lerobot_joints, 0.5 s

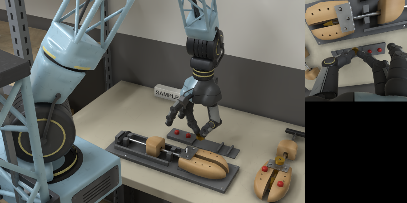R joints 35 28 28 128 -26 29 -72, 550 -89 76, 0 0 -100, 8 100 0, 3, tips 0 -15 176, 30 97 175, 0 11 178, -30 98 175. Torso joints 470. Camera -390 -672 795, 67 55 -49, 63 -78 -1
{"j1.pos": 34.6, "j2.pos": 27.7, "j3.pos": 28.1, "j4.pos": 128.1, "j5.pos": -26.0, "j6.pos": 29.5, "j7.pos": -72.0, "grip.pos": 2, "thumb_x.pos": 0.0, "thumb_y.pos": -14.7, "thumb_z.pos": 175.8, "index_x.pos": 30.3, "index_y.pos": 97.2, "index_z.pos": 175.2, "middle_x.pos": 0.0, "middle_y.pos": 11.3, "middle_z.pos": 178.3, "ring_x.pos": -30.3, "ring_y.pos": 97.7, "ring_z.pos": 175.4, "t1.pos": 470.0}

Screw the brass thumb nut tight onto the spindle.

{"j1.pos": 53.5, "j2.pos": 22.5, "j3.pos": 45.4, "j4.pos": 135.6, "j5.pos": -30.8, "j6.pos": 31.6, "j7.pos": -116.7, "grip.pos": 0, "thumb_x.pos": 0.0, "thumb_y.pos": 1.0, "thumb_z.pos": 168.9, "index_x.pos": 30.3, "index_y.pos": 95.7, "index_z.pos": 176.3, "middle_x.pos": 0.0, "middle_y.pos": -11.7, "middle_z.pos": 166.7, "ring_x.pos": -30.3, "ring_y.pos": 94.5, "ring_z.pos": 176.3, "t1.pos": 470.0}
